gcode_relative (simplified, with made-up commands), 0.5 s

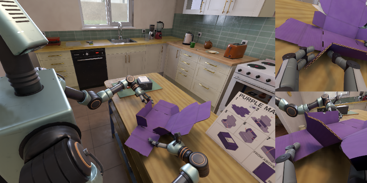R 511 -122 894, 6 96 -26, 100 -7 -6, 115, tips 0 -66 146, 12 73 145, -12 58 147. L 653 138 891, 21 -84 -50, -83 -42 37, 33, tips 0 25 145, 12 -25 146, -12 -24 146. Base. Camera 114 -441 1473, 50 69 -52, 82 -58 3

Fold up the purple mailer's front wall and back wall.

T1 G91 G1 X-54.1 Y-62.1 Z0.9 A-0.6 B-0.2 C0.2 S82.4
T1 M100 (thumb) 0.0 11.7 -0.3
T1 M100 (index) 0.0 -19.5 -0.3
T1 M100 (middle) 0.0 -19.5 0.1
T2 G91 G1 X0.0 Y0.0 Z0.0 A0.0 B0.0 C0.0 S31.9
